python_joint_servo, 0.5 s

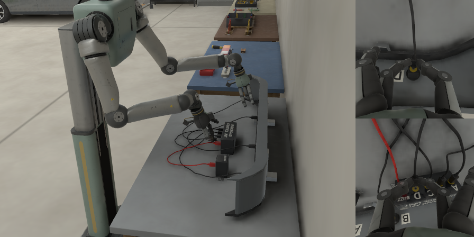R joints 13 14 -34 95 -40 -69 -14, 525 -34 56, 38 17 -91, -4 99 17, 6, tips 0 -11 143, 23 103 129, 0 13 145, -23 103 129. L joints 25 9 17 72 -29 -75 -81, 679 379 100, 38 0 -92, 2 100 1, 6, tips 0 11 144, 23 -77 145, 0 -13 146, -23 -87 141. Torso joints 938. Base. Camera 754 -1608 896, -22 88 -42, 97 22 -4
right.servo_j([0.226, 0.239, -0.594, 1.661, -0.693, -1.198, -0.243])
right.gripper.move(0.006)
right.move_thumb(0.000, -0.011, 0.143)
right.move_index(0.023, 0.103, 0.129)
right.move_middle(0.000, 0.013, 0.145)
right.move_ring(-0.023, 0.103, 0.129)
left.servo_j([0.443, 0.153, 0.303, 1.251, -0.513, -1.310, -1.406])
left.gripper.move(0.006)
left.move_thumb(0.000, 0.011, 0.144)
left.move_index(0.023, -0.077, 0.145)
left.move_middle(0.000, -0.013, 0.146)
left.move_ring(-0.023, -0.087, 0.141)
torso.move(0.938)
base.move(0.000, 0.000, 0.000)

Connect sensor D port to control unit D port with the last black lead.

right.servo_j([0.247, 0.230, -0.591, 1.630, -0.693, -1.188, -0.251])
right.gripper.move(0.000)
right.move_thumb(0.000, 0.022, 0.120)
right.move_index(0.023, 0.103, 0.128)
right.move_middle(0.000, -0.036, 0.104)
left.servo_j([0.470, 0.167, 0.276, 1.197, -0.494, -1.283, -1.407])
left.gripper.move(0.000)
left.move_thumb(0.000, -0.021, 0.123)
left.move_middle(0.000, 0.039, 0.098)
left.move_ring(-0.023, -0.088, 0.141)
